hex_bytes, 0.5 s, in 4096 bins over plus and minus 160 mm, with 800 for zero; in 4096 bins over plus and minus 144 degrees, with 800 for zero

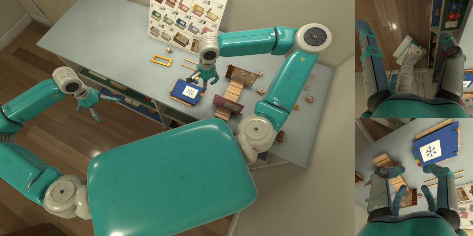R 78 674 415, 1 100 -1, 9 1 100, 52, tips 0 -33 123, 33 0 123, 0 33 123, -33 0 123. L -396 686 315, 0 100 0, -22 0 98, 124, tips 0 69 123, 92 0 112, 0 -69 123, -96 0 109. Base. Camera 845, -6 94 34, 100 6 0

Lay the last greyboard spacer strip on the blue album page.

39290D8BE8017FF7E095E800800800800800800800800800800800800800800800800800800063800800800800800800800800800800800800800800800
